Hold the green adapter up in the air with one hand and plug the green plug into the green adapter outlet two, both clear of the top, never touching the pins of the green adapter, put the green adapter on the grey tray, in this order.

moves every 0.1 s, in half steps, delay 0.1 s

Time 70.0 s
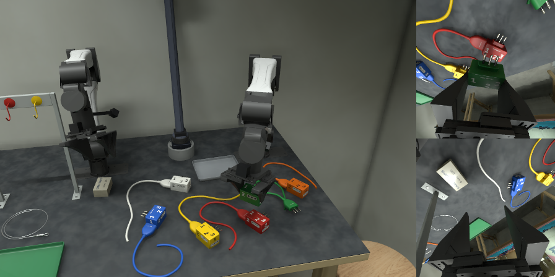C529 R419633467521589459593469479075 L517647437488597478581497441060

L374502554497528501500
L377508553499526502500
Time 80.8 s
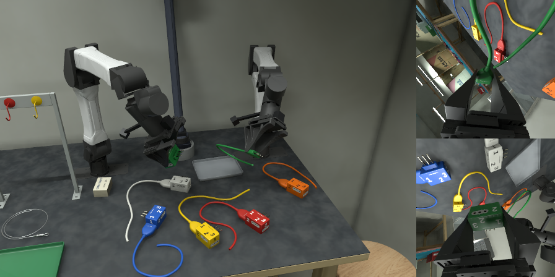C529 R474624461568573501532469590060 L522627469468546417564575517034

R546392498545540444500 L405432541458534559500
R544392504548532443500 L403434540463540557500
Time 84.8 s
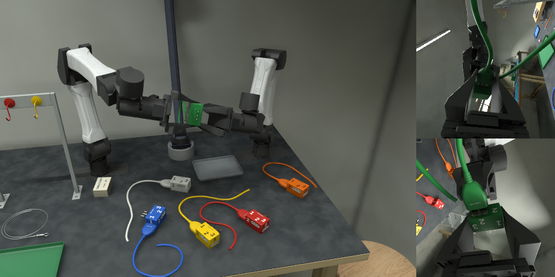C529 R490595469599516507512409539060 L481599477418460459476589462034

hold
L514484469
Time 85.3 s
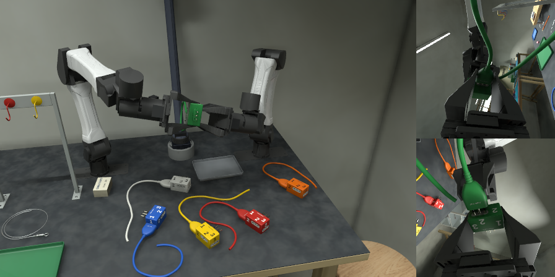C529 R490595469599515507512409539060 L481599477417461460476589462034

R490508550513480505500 L528472444504474512500
R484518580522470509500 L543462416506458517500
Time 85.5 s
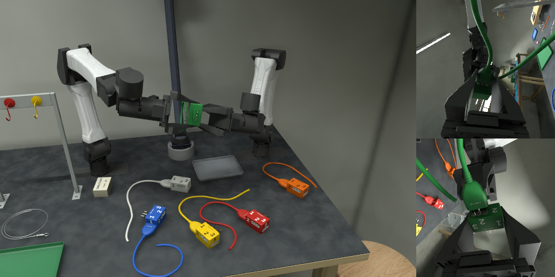C529 R490595469599515507512409539060 L482599476417461460476589462034

R473532616533454515500 L564452383510440525500
R460542649546438520500 L586442353510424534500
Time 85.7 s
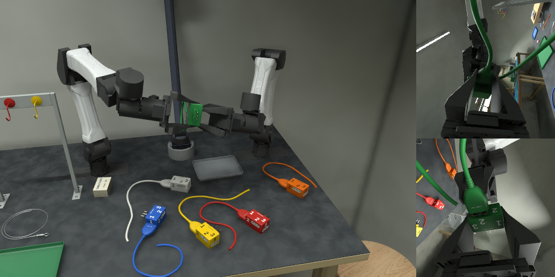C529 R490595470599515508511408538060 L482598475418461458476590463034

R443546682559422525500 L615432328512406541500
R428548710570408529500 L644424305516388549500
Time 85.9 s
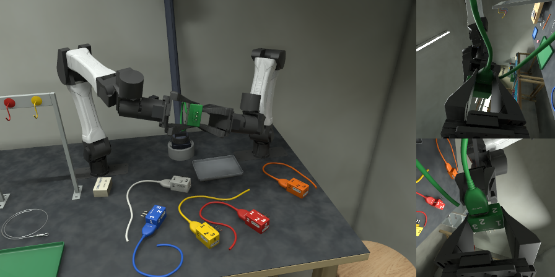C529 R490595471598515509511408537060 L482599473419461457476590463034

R411546731581396533500 L671420289518372554500
R398546748591386537500 L692416274520360559500
R394548748593384538500 L697416272519358561500
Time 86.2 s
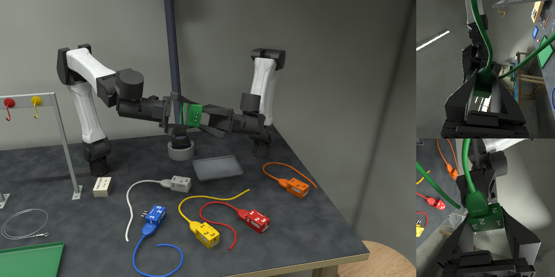C529 R490594473599513510509407535060 L483599472420461456477590463034

R400548738588388538500 L688416279520364559500
R423550695566408534500 L646424314516390549500
R448548645543432527500 L598434358510420536500
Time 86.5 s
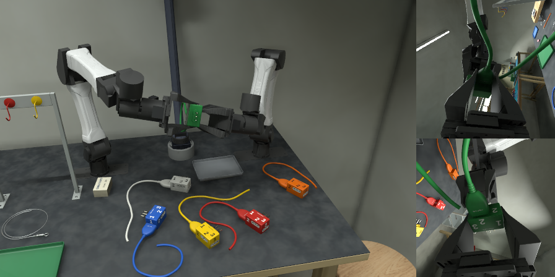C529 R490594472599513510509407536060 L483599473419461456476590463034

R467536590525460518500 L557450408506452524500
R482516536507486509500 L521470461502482511500
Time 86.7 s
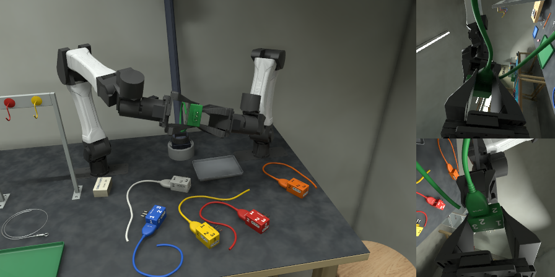C529 R490594471599514508510408538060 L482599474418461458476589462034

R490488481490510498500 L495492513498510499500
R495458436476532489500 L478512556494532489500
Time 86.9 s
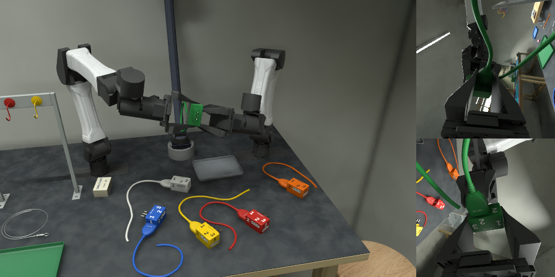C529 R490594469599515505512409539060 L482599475417461460476589461034

R495446423472538483500 L475518570492540486500
R498444428 L479518567
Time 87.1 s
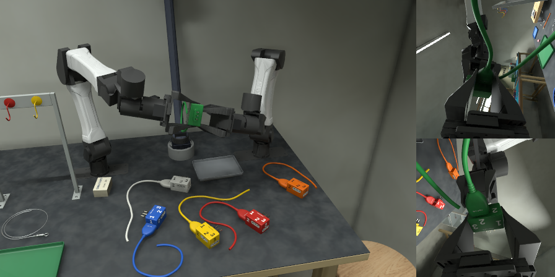C529 R490595468599516503513409540060 L482599476416461462475589462034

R497466464483516487500 L490504531496518494500
R496484500495500492500 L503488493499498502500
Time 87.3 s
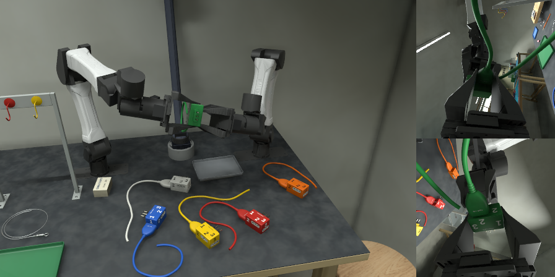C529 R490596468598517504514409540060 L482599476417461462475589462034

R495486507498498493500 L505484487499496502500
R497490503498498495500 L504486491499496502500
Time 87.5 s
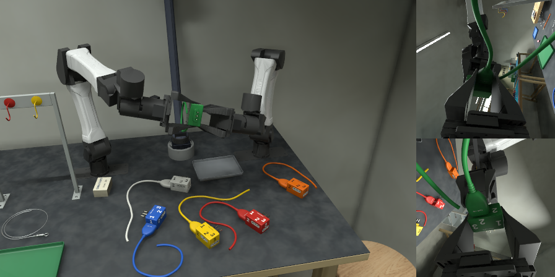C529 R490595469599516504513409540060 L482598475417461460476589462034

hold
L502488494499498504500
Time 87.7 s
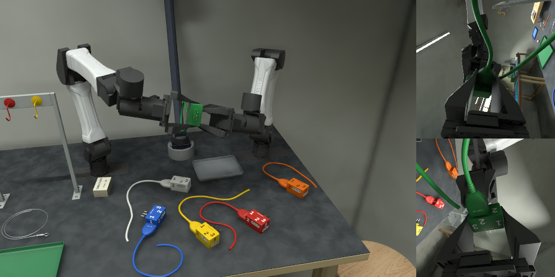C529 R490595469599516505513409540060 L482598475417461460476589462034

hold
hold
L505488493499498504516
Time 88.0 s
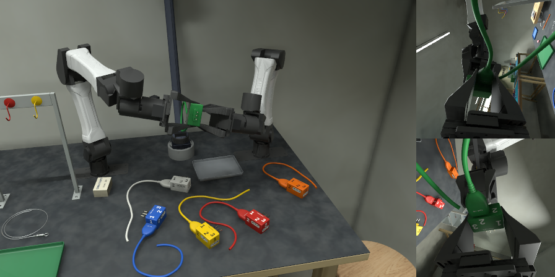C529 R490595469599516505513409540060 L482598475417461460476589462034

hold
hold
